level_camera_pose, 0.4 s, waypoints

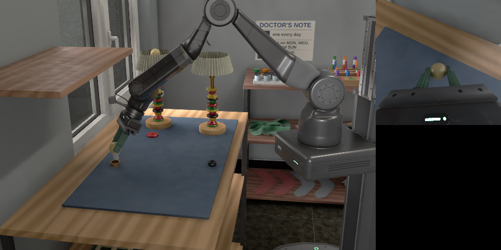R -265 621 1499, -50 85 -18, -34 0 94, 40. Base. Camera 699, -1 34 94, 100 2 0
R434655625450585482466500594040 B500500500

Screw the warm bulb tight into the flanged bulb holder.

R456632641453585477456500590038
